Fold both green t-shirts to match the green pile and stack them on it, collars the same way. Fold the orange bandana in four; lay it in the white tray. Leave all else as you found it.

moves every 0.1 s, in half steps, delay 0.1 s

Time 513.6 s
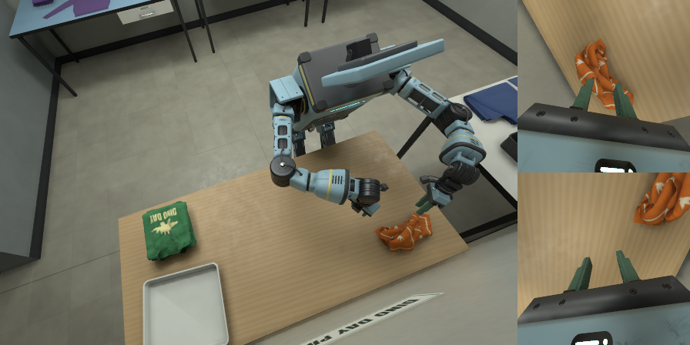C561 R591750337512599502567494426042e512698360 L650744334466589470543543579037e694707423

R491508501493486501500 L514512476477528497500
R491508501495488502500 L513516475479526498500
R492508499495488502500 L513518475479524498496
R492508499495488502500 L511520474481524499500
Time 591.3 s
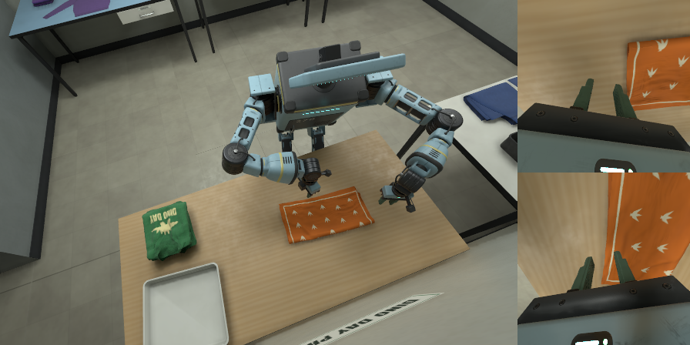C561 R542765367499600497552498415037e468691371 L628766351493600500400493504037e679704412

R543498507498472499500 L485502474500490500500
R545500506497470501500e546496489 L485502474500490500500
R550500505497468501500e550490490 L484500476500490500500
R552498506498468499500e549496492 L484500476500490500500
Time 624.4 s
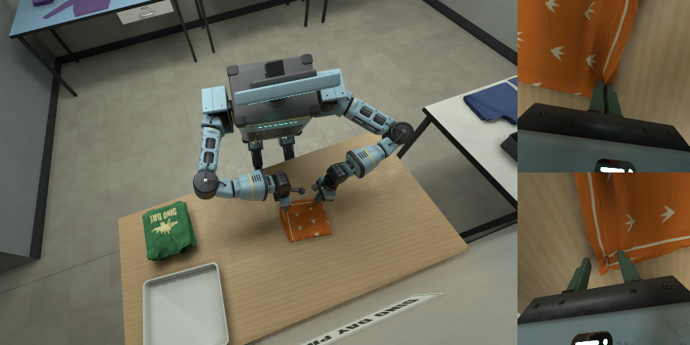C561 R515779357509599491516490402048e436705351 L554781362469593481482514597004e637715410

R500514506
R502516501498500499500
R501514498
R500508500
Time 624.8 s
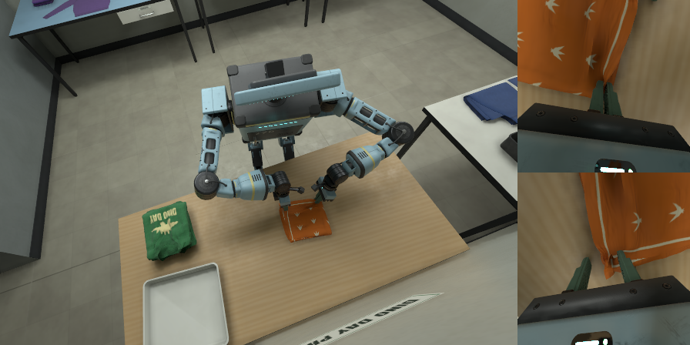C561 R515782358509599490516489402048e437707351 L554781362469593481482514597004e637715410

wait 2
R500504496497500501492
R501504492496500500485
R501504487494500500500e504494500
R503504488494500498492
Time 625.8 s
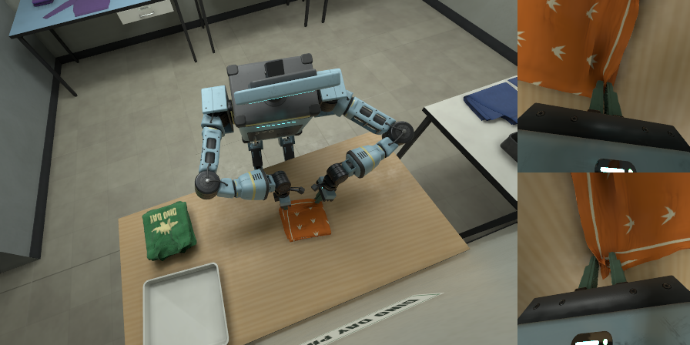C561 R515782356510598484516483403018e438706351 L554781362469593481482514597004e637715410

R500506494496500498500
R499506493496500498496
R499506493
R499506493499500502493
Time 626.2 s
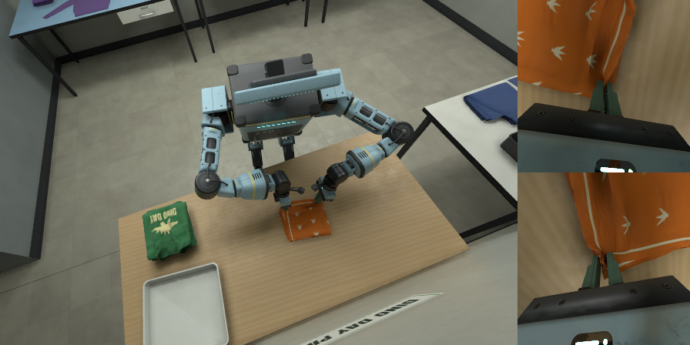C561 R516782354511598481515479403013e438706351 L554781362469593480482514597004e637715410

R499508491500500500493
R499510491
R499510493
R498510495501500503500
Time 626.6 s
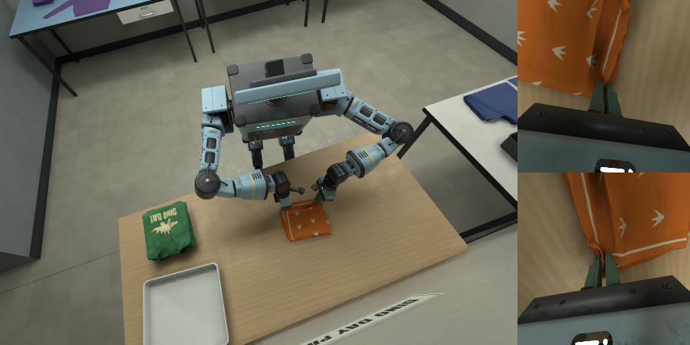C561 R516782353511597480515479403008e437706351 L554781362469593480482514597004e637715410

hold
hold
hold
R497504497501500498500 L500498500501500498500
R498496495 L500494500
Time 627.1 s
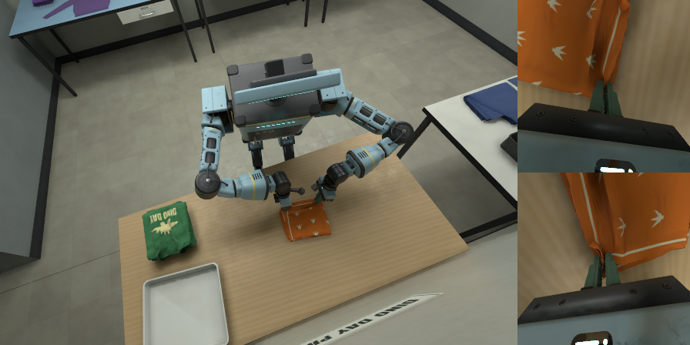C561 R516782353511598481515479403008e437706351 L554781362469593480482514597004e637715410

R500488496502500496500 L500486496498498495500
R500480496502500494500 L500480494497498492500e496486488
R500470494500500494500 L499474491495498491500e495482485
R500464489499500493500 L501470487494498493500
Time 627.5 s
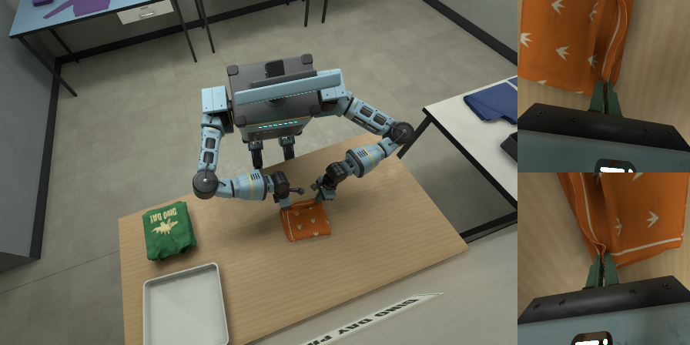C561 R516779352514597481514479403005e434704351 L554778361473594479481517597004e636712407

R502464484499498493500 L502470484494500493500
R503466477498498495500 L503470477494500493500
R504472476498500495500 L502474475496498494500
R505478478 L503478477497498497500
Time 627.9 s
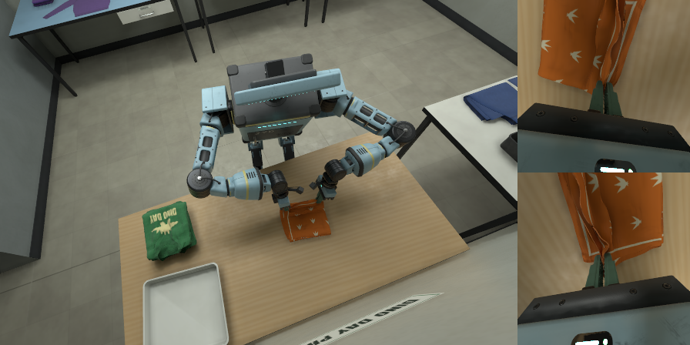C561 R516770348519596480514477404005e431701352 L554770356479594474481522596004e635709405

R503484482499500497500 L502484484497500497500
R504488486 L504488486497500497500
R500494494498500499500 L501494492
hold
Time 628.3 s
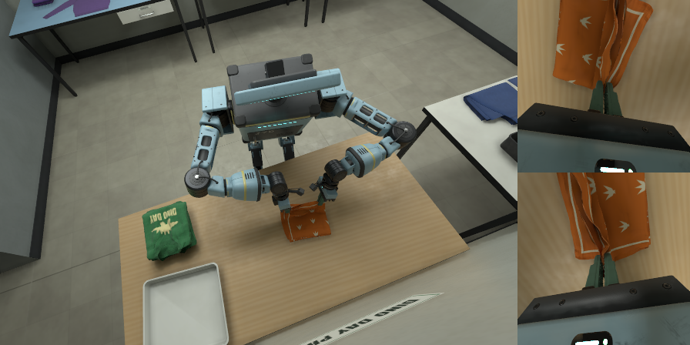C561 R517768345520596479514476404005e431699352 L555768353480594473482524595004e634708403

hold
hold
hold
L500506504499500502500
R501502503 L500510506
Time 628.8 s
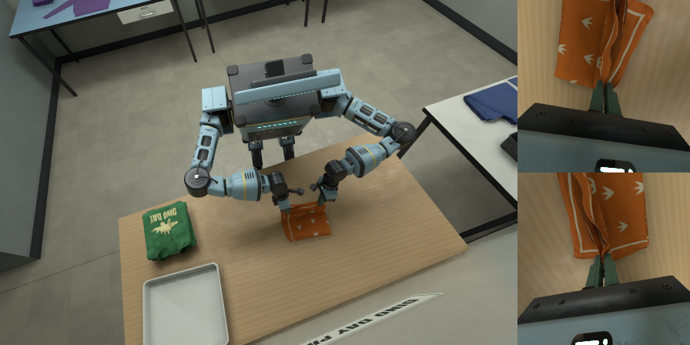C561 R517768345520596479514476404005e431699352 L555768354480594473481524595004e635708404

R502504505501500503500 L499514508501500503500
R501504507 L498516510
R500506506501500503500 L499520513503500503500
R501508507501500503500 L498524516502502505500
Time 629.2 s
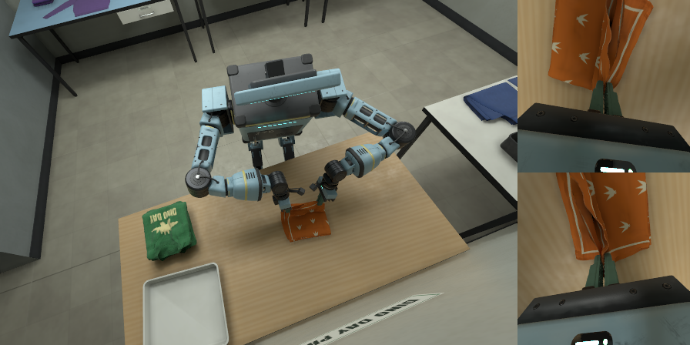C561 R517769346519596480514477404005e432700351 L554772356478594474481522596004e635710405

R501510509503500503500e512496498 L499528517502502505500
R502514510502500505500 L499530519503502508500
R502520510504500506500 L498534521507502509500
R501526513508500508500 L498534521509502510500e502506510
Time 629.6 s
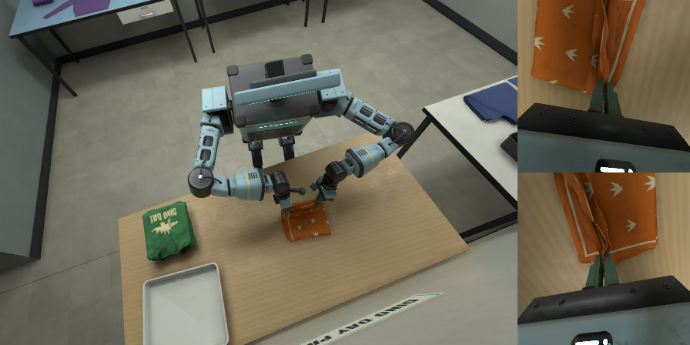C561 R517772348515597483515481403005e435700351 L554779361471593478481517597004e637714408

R496532516510500508500 L496524514508502508500e502502505
R492534518510500508505
R490528520510500506500 L499504502502500501500
R492516520508500506522 L499504502502500501500
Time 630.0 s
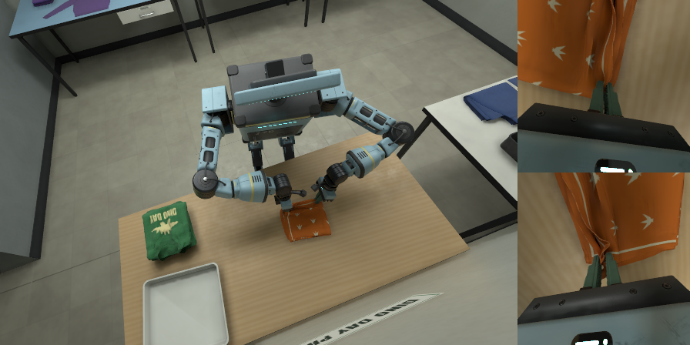C561 R516778352510599489516488402010e437704351 L554781361469593480481515597004e637714409

R495504513
R499496508500500500523
R501488503500500500500
R502482501500500500512
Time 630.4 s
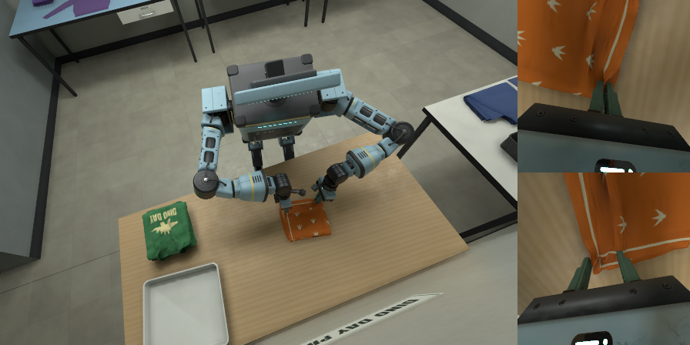C561 R516777354509599491516490402054e437703351 L554781362469593480481514597004e637714409

R502480501
R502482501
hold
hold
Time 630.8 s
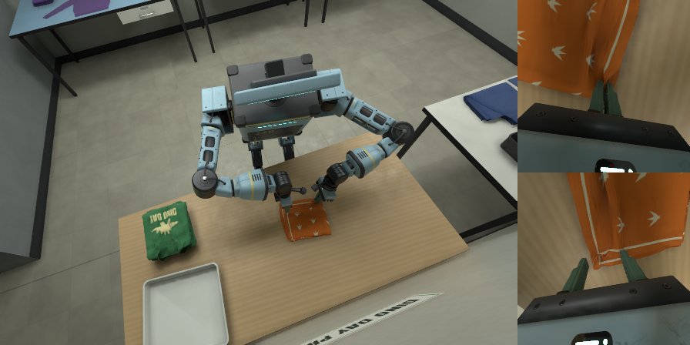C561 R516774354509599491516489402058e437702351 L554781362469593480481514597004e637714409

hold
hold
R502510501
R503520503502500501500
R503526503
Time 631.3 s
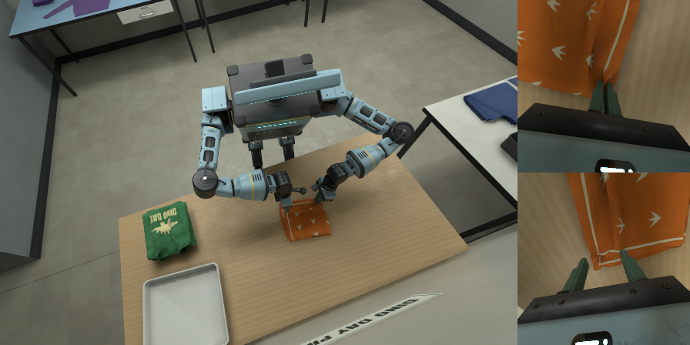C561 R516777355508599491516490402058e438703351 L554781362469593480481514597004e637714409

R502526501
R500526500
R500524500
R501514498
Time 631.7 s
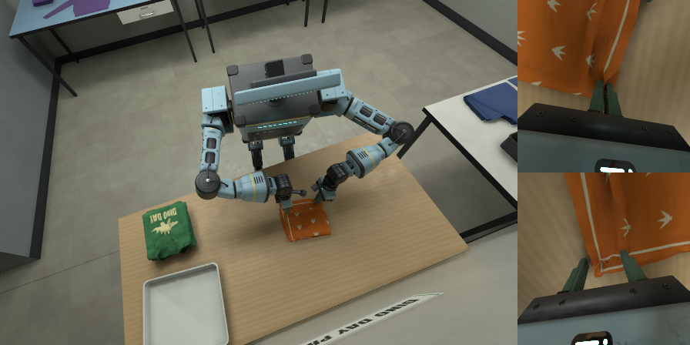C561 R516782355508599492516490402058e438706351 L554781362469593480481514597004e637714409

hold
hold
R499504497500500500495
R500504496500500500490
R501504492
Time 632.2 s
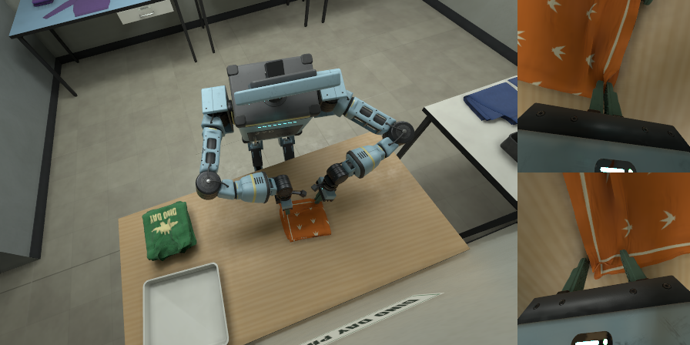C561 R516783355508599492516491402049e439707351 L554781362469593480481514597004e637714409

R502504490498500499492
R502504490496500498500
R501504492496500498493
R502504490496502498500
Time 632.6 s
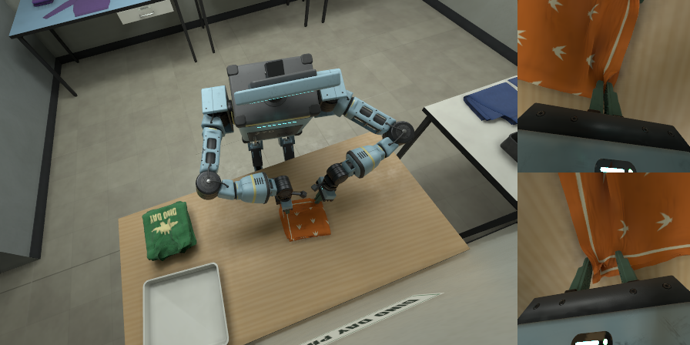C561 R517783354508599491516490402035e439707351 L554781362469593480481514597004e637714409

R502504490496502498494
R501504487494500500500
R502504490494500500493
R501504487494500500500
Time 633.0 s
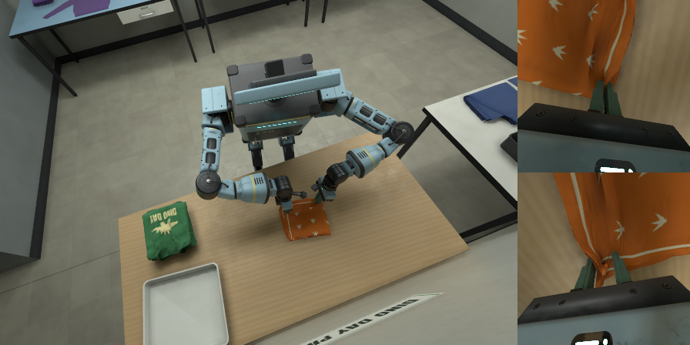C561 R517783352509599488516487402024e439707351 L554781362469593480481514597004e637714409

R502504490494500498493
R502504490494500498500
R501504492496500498493
R500506489
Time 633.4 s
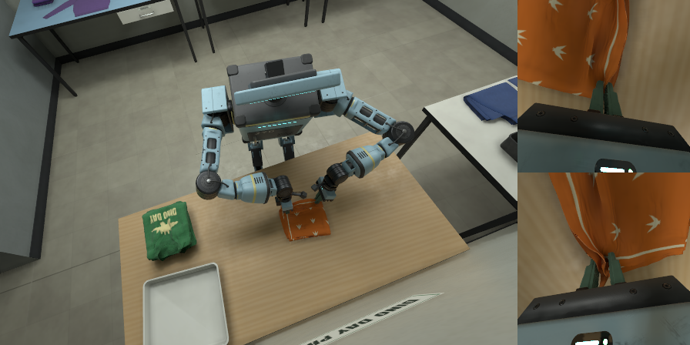C561 R517782351510598485516484403013e439706351 L554781362469593480481514597004e637714409

R499506491498500499494
R499506491500500500494
R500508489499500502495
R501508492499502502495
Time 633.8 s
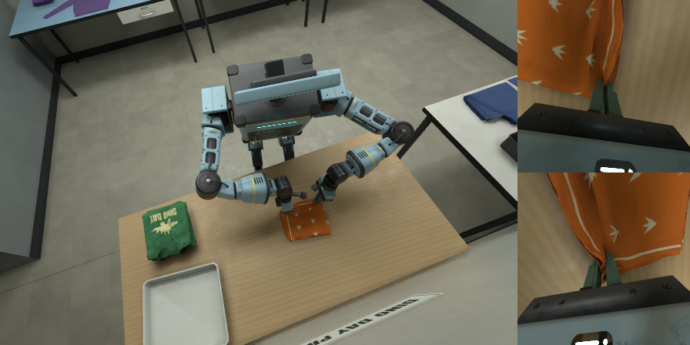C561 R517782349510598484516483403009e439706351 L554781362469593480481514597004e637714409

hold
hold
R498500499501500498500 L500496500501500498500
R499492497500500496500 L501488498500500496500
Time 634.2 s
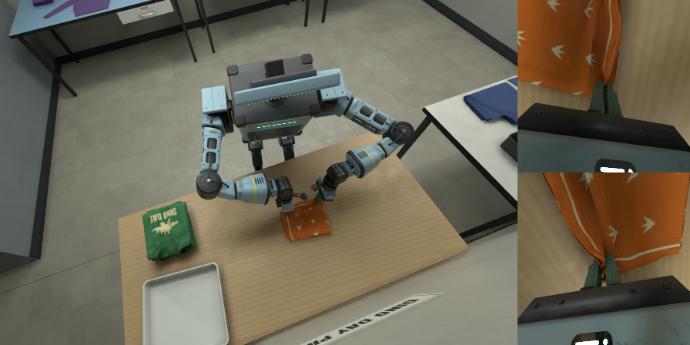C561 R517782348510598484515482403008e439706351 L554781362469593481482514597004e637714409

R499482497497500492500 L500478494497498492500
R499472497496500490500e478480500 L501470492494498489500
R500468496495500491500 L501466487493498491500
R500470494497498492500 L501464481494498493500
